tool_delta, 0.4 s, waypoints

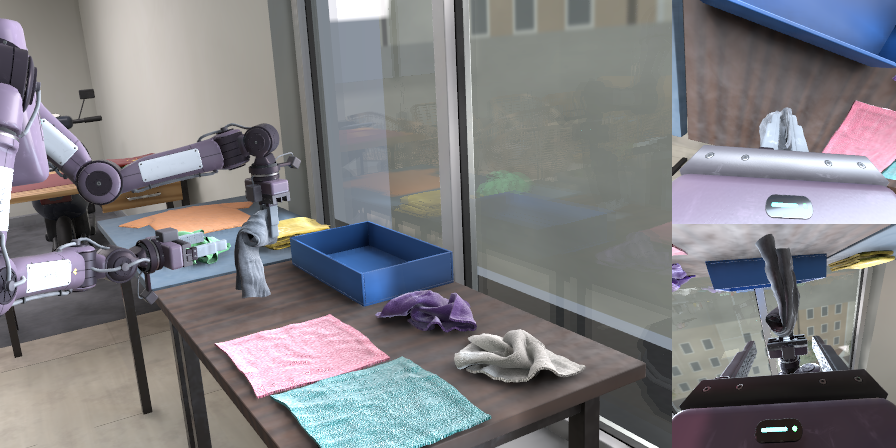R -300 367 1375, 74 3 67, -67 -3 74, 81. L -180 383 1483, 0 100 0, 64 0 -77, 11. Base. Camera 544, -2 25 97, 100 8 0

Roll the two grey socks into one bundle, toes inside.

R500501500500500500500 L500499500500500499495 B500500500
